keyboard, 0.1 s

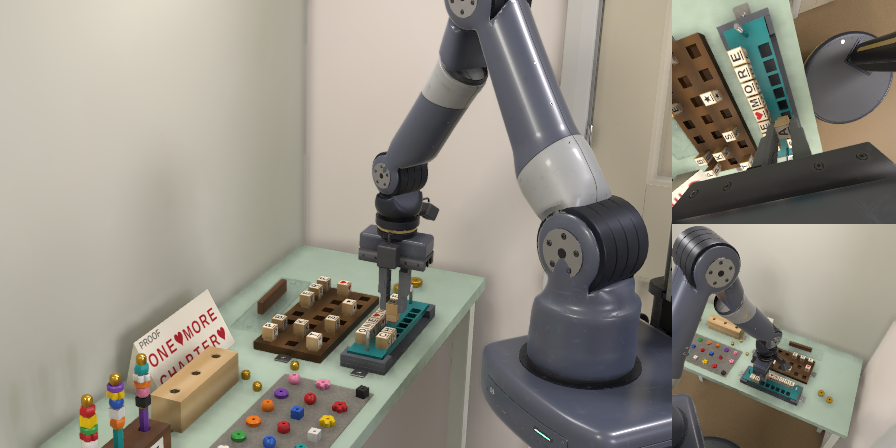R 107 752 1658, -1 100 0, 92 1 -40, 19. Base. Camera 836, 1 35 94, 100 -2 0

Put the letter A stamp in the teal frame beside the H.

> x19
